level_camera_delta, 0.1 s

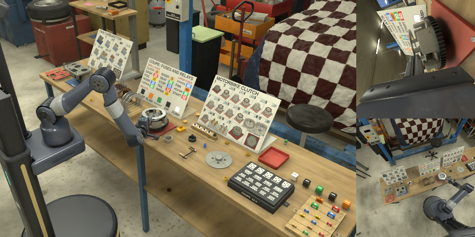R -154 998 1529, 25 7 97, -3 100 -7, 2. Base. Camera 1099, 0 55 84, 100 0 0

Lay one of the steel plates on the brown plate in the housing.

R500506500500499499498 B500500500
